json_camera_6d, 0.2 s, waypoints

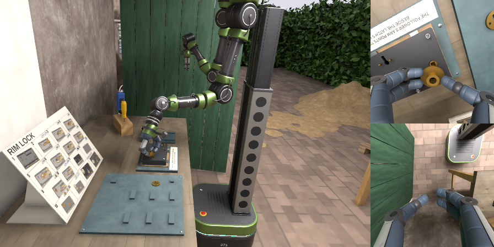R 8 -439 1952, -5 93 37, 7 37 -93, 16, tips 0 -17 146, 12 16 147, -12 16 146. L -165 143 1153, -6 94 34, -47 27 -84, 30, tips 0 24 129, 12 -23 130, -12 -23 130. Base. Camera 616, 6 -93 -37
{"right": {"position": [0.008, -0.439, 1.952], "rotation": [0.996, 0.020, 0.088, 0.075, 0.372, -0.925], "gripper": 0.016, "thumb": [0.000, -0.017, 0.146], "index": [0.012, 0.016, 0.147], "middle": [-0.012, 0.016, 0.146]}, "left": {"position": [-0.165, 0.143, 1.153], "rotation": [0.882, 0.209, -0.422, -0.467, 0.273, -0.841], "gripper": 0.030, "thumb": [0.000, 0.024, 0.129], "index": [0.012, -0.023, 0.130], "middle": [-0.012, -0.023, 0.130]}, "base": [0.000, 0.000, 0.000]}

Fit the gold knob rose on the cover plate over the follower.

{"right": {"position": [0.008, -0.439, 1.951], "rotation": [0.996, 0.020, 0.088, 0.075, 0.371, -0.926], "gripper": 0.016, "thumb": [0.000, -0.017, 0.146], "index": [0.012, 0.016, 0.147], "middle": [-0.012, 0.015, 0.146]}, "left": {"position": [-0.152, 0.150, 1.149], "rotation": [0.886, 0.209, -0.413, -0.458, 0.269, -0.847], "gripper": 0.015, "thumb": [0.000, 0.020, 0.127], "index": [0.012, -0.021, 0.129], "middle": [-0.012, -0.021, 0.129]}, "base": [0.000, 0.000, 0.000]}
